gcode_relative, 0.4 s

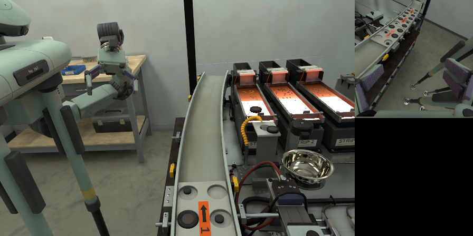R 119 -320 199, -80 -18 -58, -38 89 24, 120. Camera -524 -579 444, 88 10 -47, 7 -99 -9

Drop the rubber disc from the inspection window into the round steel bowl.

G91 G1 X0.9 Y-15.5 Z-2.9 A0.3 B-0.9 C2.0 S79.9
